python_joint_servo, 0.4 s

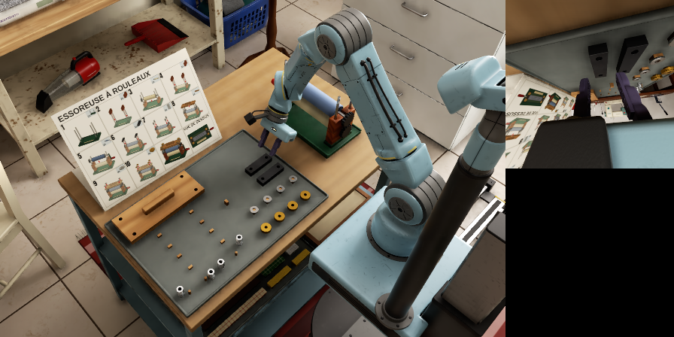R joints 0 38 -7 116 40 51 24, 511 56 64, -1 49 -87, -100 -2 0, 35. Torso joints 498. Base. Camera -168 756 1168, 45 -43 -78, -69 -72 0
arm.servo_j([-0.003, 0.662, -0.117, 2.033, 0.702, 0.883, 0.427])
arm.gripper.move(0.035)
torso.move(0.498)
base.move(0.000, 0.000, 0.000)

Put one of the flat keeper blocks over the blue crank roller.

arm.servo_j([0.007, 0.684, -0.105, 2.035, 0.736, 0.866, 0.407])
